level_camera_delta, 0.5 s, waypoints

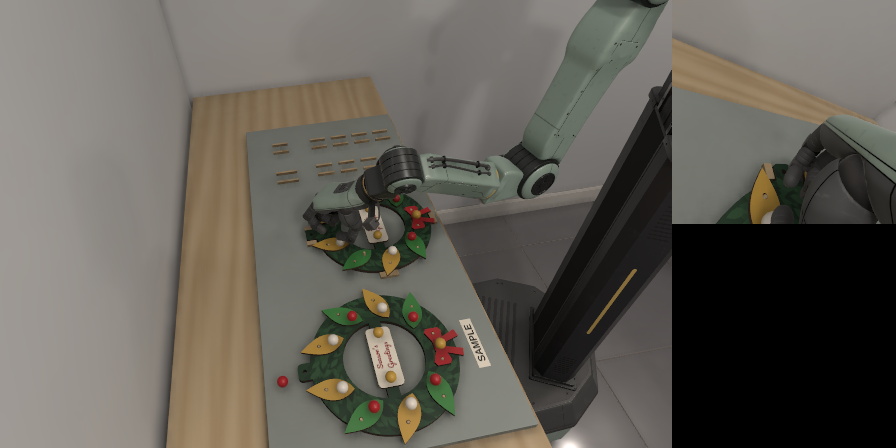R -31 733 668, -7 100 3, -89 -7 45, 12, tips 22 35 127, 23 79 131, 8 53 89, -13 48 79. Base. Camera 1636, -2 72 69, 100 3 0

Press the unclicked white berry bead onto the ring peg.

R489480467500478499503t501497503i500501500m500500500r500501500 B500500500
